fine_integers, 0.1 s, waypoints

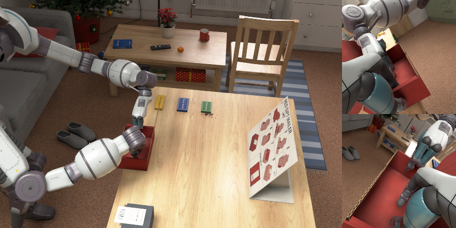R 714 -33 793, 1 1 -100, 0 100 1, 12, tips 22 36 152, 23 82 154, 9 54 91. L 694 115 822, 0 -14 -99, -3 99 -14, 1, tips 23 -43 153, 24 -72 154, 9 -56 78. Base. Camera 1029 -1320 2161, -9 76 -64, 99 14 2
71363,-3289,79266,-50,31323,133,1183,2197,3588,15213,2295,8222,15387,893,5399,9090,69354,11544,82219,425,-31264,2276,62,2273,-4310,15303,2447,-7208,15428,866,-5618,7761,0,0,0

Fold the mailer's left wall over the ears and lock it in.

71229,-3575,77521,-93,31394,-68,1671,2168,3161,15318,2201,8500,15478,890,5402,9105,69512,12227,85732,435,-31214,2257,879,2271,-3586,15303,2323,-8039,15443,867,-5618,7908,43,-38,-1
